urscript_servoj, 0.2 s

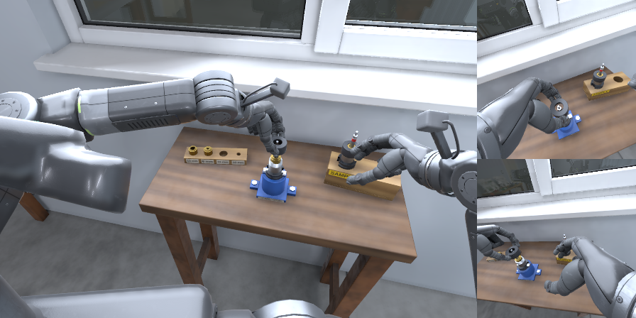R joints -12 61 68 127 -90 85 -123, 367 -416 188, 32 60 -73, 88 -47 0, 60, tips 15 9 124, 23 84 125, 7 84 125, -10 40 66, -21 39 59. L joints 115 -10 -88 76 74 -61 86, 473 -279 163, -13 -40 -91, -95 30 0, 36, tips 16 -21 124, 24 -72 125, 7 -71 125, -10 -43 56, -22 -42 51. Torso joints 178. Camera 9 -175 586, 71 -3 -71, -7 -100 -2
servoj([-0.2132, 1.0587, 1.1900, 2.2098, -1.5692, 1.4916, -2.1467]) # right
rq_move(96) # right
set_thumb([0.015, 0.009, 0.124]) # right
set_index([0.023, 0.084, 0.125]) # right
set_middle([0.007, 0.084, 0.125]) # right
set_ring([-0.010, 0.040, 0.066]) # right
set_little([-0.021, 0.039, 0.059]) # right
servoj([2.0090, -0.1711, -1.5344, 1.3346, 1.2945, -1.0570, 1.4929]) # left
rq_move(160) # left
set_thumb([0.016, -0.021, 0.124]) # left
set_index([0.024, -0.072, 0.125]) # left
set_middle([0.007, -0.071, 0.125]) # left
set_ring([-0.010, -0.043, 0.056]) # left
set_little([-0.022, -0.042, 0.051]) # left
set_torso([0.178])

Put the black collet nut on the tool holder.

set_little([-0.021, 0.039, 0.060]) # right
servoj([1.9706, -0.1670, -1.5657, 1.3618, 1.2392, -1.0310, 1.5284]) # left
rq_move(200) # left
set_thumb([0.017, -0.032, 0.122]) # left
set_index([0.023, -0.067, 0.124]) # left
set_middle([0.007, -0.068, 0.124]) # left
set_ring([-0.011, -0.043, 0.056]) # left
